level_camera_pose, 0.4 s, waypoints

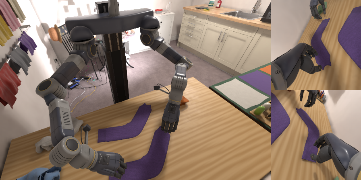R -106 600 179, 4 100 0, 100 -4 2, 32, tips 15 23 124, 21 70 125, 4 71 125, -12 70 122, -28 72 109. L 144 600 376, -1 100 -3, 38 3 92, 40, tips 15 -18 125, 21 -73 126, 4 -73 125, -13 -74 122, -28 -75 109. Base. Camera 1449, -2 67 74, 100 3 0
R473650295504600500600496502032t500500500i500500500m500500500r500500500l500500500 L536650344499600497538503592040t500500500i500500500m500500500r500500500l500500500 B500500500

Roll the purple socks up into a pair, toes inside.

R472656291504600500600496500027t500505499i500497500m500498500r500498500l500498500 L534656342499600497538503593027t500493500i500505500m500505500r500506500l500504500
